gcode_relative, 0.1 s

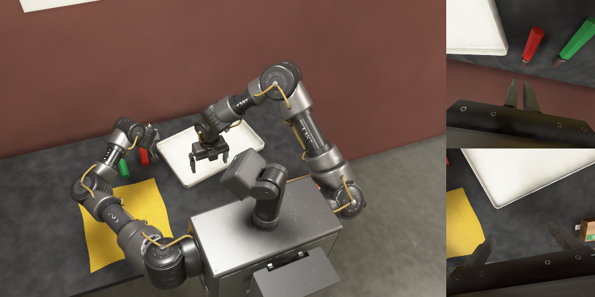R 457 -6 178, 0 0 -100, 0 -100 0, 110. L 710 175 125, 65 -6 -76, 9 100 0, 12. Base. Camera -383 314 1402, 57 -25 -78, -38 -92 2

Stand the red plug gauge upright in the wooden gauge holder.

T2 G91 G1 X0.6 Y3.0 Z-14.7 A0.2 B2.0 C-0.5 S44.5
